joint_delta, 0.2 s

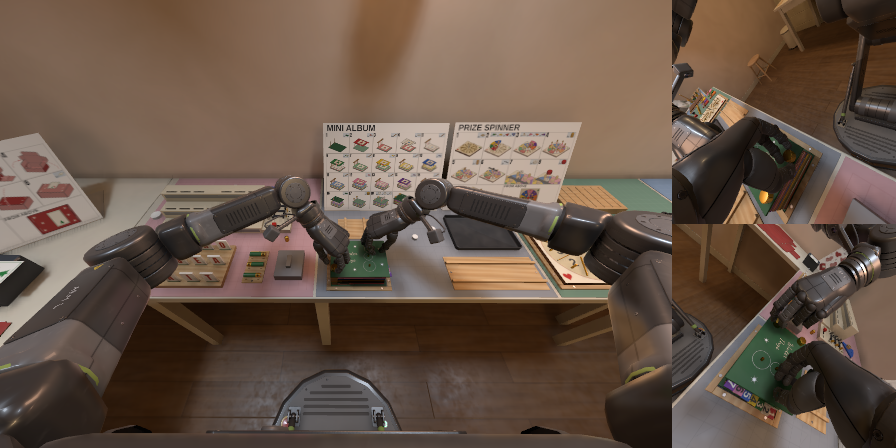R joints 79 44 -94 93 109 -52 -53, 455 -118 76, 0 0 -100, 0 100 0, 8, tips 15 35 124, 24 59 125, 6 59 125, -10 40 66, -22 39 59. L joints 66 26 -74 90 99 -75 -64, 406 13 84, 2 0 -100, 49 87 1, 14, tips 17 -35 123, 25 -72 126, 3 -56 123, -10 -42 56, -22 -42 51. Torso joints 314. Base. Head 0 47. Camera 89 -2 603, 66 0 -75, 0 -100 0

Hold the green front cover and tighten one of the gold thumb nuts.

R493498498494500503493501t498500500i501501501m500500500l500500500 L519515498528506521574514t499506501i499501499m503485502r500501505l501502504 B500500500
